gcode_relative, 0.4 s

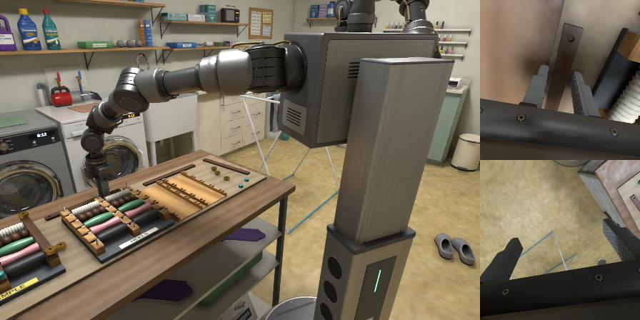R 340 -187 453, 0 0 -100, 0 100 0, 110. L 457 712 30, 0 0 -100, -88 -47 0, 32. Base. Camera -610 589 582, 85 -34 -40, -36 -93 1

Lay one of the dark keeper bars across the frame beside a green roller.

T2 G91 G1 X0.1 Y-0.8 Z-2.2
